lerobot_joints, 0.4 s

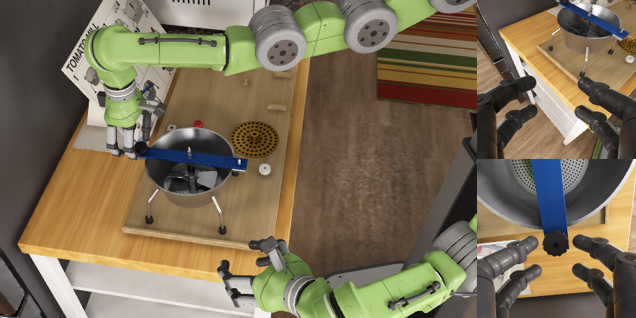R joints -1 62 8 30 44 -125 -20, 709 -190 175, 0 0 -100, 43 90 0, 36, tips 19 -27 146, 18 26 147, -18 26 147, -18 -26 146. L joints 23 -13 57 77 103 -129 74, 535 168 221, 38 -72 -58, -88 -47 0, 44, tips 18 30 146, 18 -30 146, -18 -30 146, -18 30 146. Torso joints 832. Base. Camera 629 595 1003, -12 -64 -76, -98 19 0
{"right_j1.pos": -0.6, "right_j2.pos": 62.4, "right_j3.pos": 8.1, "right_j4.pos": 30.2, "right_j5.pos": 44.2, "right_j6.pos": -125.4, "right_j7.pos": -19.7, "right_grip.pos": 29, "right_thumb_x.pos": 18.6, "right_thumb_y.pos": -26.8, "right_thumb_z.pos": 146.1, "right_index_x.pos": 18.4, "right_index_y.pos": 25.7, "right_index_z.pos": 146.8, "right_middle_x.pos": -18.4, "right_middle_y.pos": 25.8, "right_middle_z.pos": 146.6, "right_ring_x.pos": -18.4, "right_ring_y.pos": -25.6, "right_ring_z.pos": 146.4, "left_j1.pos": 23.0, "left_j2.pos": -13.4, "left_j3.pos": 56.7, "left_j4.pos": 76.6, "left_j5.pos": 103.2, "left_j6.pos": -129.2, "left_j7.pos": 73.7, "left_grip.pos": 35, "left_thumb_x.pos": 18.4, "left_thumb_y.pos": 30.3, "left_thumb_z.pos": 146.2, "left_index_x.pos": 18.4, "left_index_y.pos": -30.1, "left_index_z.pos": 146.5, "left_middle_x.pos": -18.4, "left_middle_y.pos": -30.1, "left_middle_z.pos": 146.5, "left_ring_x.pos": -18.4, "left_ring_y.pos": 30.1, "left_ring_z.pos": 146.5, "t1.pos": 831.6, "forward.pos": 0.0, "left.pos": 0.0, "turn_left.pos": 0.0}

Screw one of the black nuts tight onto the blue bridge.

{"right_j1.pos": -2.2, "right_j2.pos": 64.3, "right_j3.pos": 3.4, "right_j4.pos": 33.6, "right_j5.pos": 44.5, "right_j6.pos": -126.6, "right_j7.pos": -70.1, "right_grip.pos": 29, "right_thumb_x.pos": 18.6, "right_thumb_y.pos": -26.6, "right_thumb_z.pos": 146.0, "right_index_x.pos": 18.4, "right_index_y.pos": 25.2, "right_index_z.pos": 146.7, "right_middle_x.pos": -18.4, "right_middle_y.pos": 25.9, "right_middle_z.pos": 146.6, "right_ring_x.pos": -18.4, "right_ring_y.pos": -25.7, "right_ring_z.pos": 146.3, "left_j1.pos": 23.0, "left_j2.pos": -13.3, "left_j3.pos": 56.7, "left_j4.pos": 76.5, "left_j5.pos": 103.2, "left_j6.pos": -129.2, "left_j7.pos": 73.7, "left_grip.pos": 35, "left_thumb_x.pos": 18.4, "left_thumb_y.pos": 30.9, "left_thumb_z.pos": 145.9, "left_index_x.pos": 18.4, "left_index_y.pos": -30.2, "left_index_z.pos": 147.0, "left_middle_x.pos": -18.4, "left_middle_y.pos": -30.2, "left_middle_z.pos": 147.0, "left_ring_x.pos": -18.4, "left_ring_y.pos": 30.2, "left_ring_z.pos": 147.0, "t1.pos": 831.6, "forward.pos": -0.1, "left.pos": 0.0, "turn_left.pos": 0.0}
